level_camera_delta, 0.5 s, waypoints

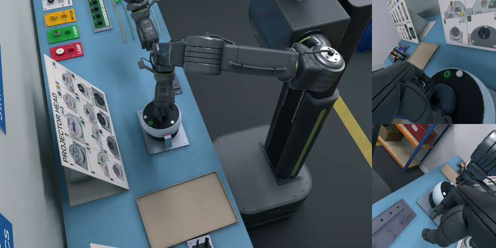R -118 1034 1003, 0 100 0, 45 0 -89, 9, tips 12 24 104, 12 55 106, 5 37 62, -8 34 55, -18 33 50. L -84 1095 773, 1 100 0, 5 0 100, 34, tips 13 -7 104, 13 -70 105, 5 -37 62, -9 -33 55, -18 -33 50. Base. Camera 1202, 0 83 55, 100 0 0

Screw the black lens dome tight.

R500500500500500500499t500500500i500500500m500500500r500500499l500500500 L499499502500477501483t501493500i500508500m500500500r500500499l500500499 B500500500
